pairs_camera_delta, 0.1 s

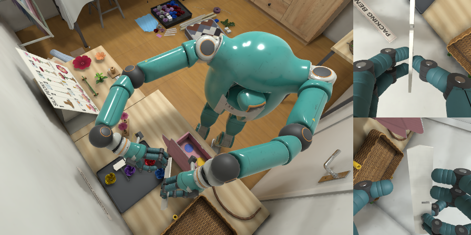R -54 175 713, 77 50 40, 63 -48 -61, 42, tips 0 -31 130, 12 29 131, -12 28 131. L -27 243 642, -63 50 59, 77 48 42, 0, tips 0 7 145, 12 -9 146, -12 -9 146. Base. Camera 1050, 7 -43 -90

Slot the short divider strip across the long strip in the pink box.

R: position x=-36 y=+1 z=+20 rotation rx=+4.9 ry=-3.2 rz=+6.9 thumb thumb_x=+0 thumb_y=+1 thumb_z=+0 index index_x=+0 index_y=+0 index_z=+0 middle middle_x=+0 middle_y=+0 middle_z=+0 | L: position x=+22 y=-19 z=+0 rotation rx=+3.7 ry=+0.8 rz=-6.2 thumb thumb_x=+0 thumb_y=-14 thumb_z=-7 index index_x=+0 index_y=+11 index_z=-4 middle middle_x=+0 middle_y=+10 middle_z=-4 | base forward=+0 left=+0 turn_left=+0.0
